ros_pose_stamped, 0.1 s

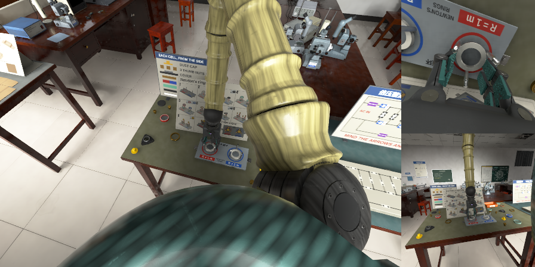R 492 -417 28, -1 0 -100, 81 59 -1, 55. Base. Head -38 54. Camera 109 -46 832, 47 -36 -81, -62 -79 0
pose: {position: {x: 0.4917, y: -0.4167, z: 0.0279}, orientation: {x: -0.451, y: -0.892, z: 0.002, w: 0.004}}
gripper: {position: 0.0545}
base: {forward: 0.0000, left: 0.0000, turn_left: 0.000}
head: {pan: -0.663, tilt: 0.937}

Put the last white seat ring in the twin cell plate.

pose: {position: {x: 0.4913, y: -0.4163, z: 0.0167}, orientation: {x: -0.452, y: -0.892, z: 0.001, w: 0.002}}
gripper: {position: 0.0462}
base: {forward: 0.0002, left: 0.0000, turn_left: 0.000}
